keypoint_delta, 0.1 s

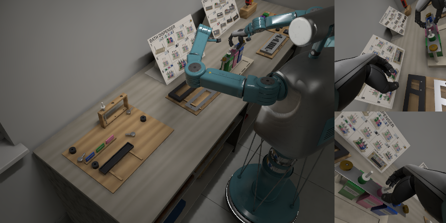R 427 963 1512, 1 99 11, -73 -7 68, 28, tips 15 25 125, 23 68 126, 7 68 126. L 186 915 1357, 0 100 0, 11 0 -99, 27, tips 15 -26 124, 24 -68 125, 7 -68 125. Base. Camera 1139, 0 72 70, 100 -1 0

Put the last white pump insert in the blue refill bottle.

R500465501496499500504501495t500499500i500500500m500501500 L500500500500500504501500495t500500500i500501500m500500500 B500500500
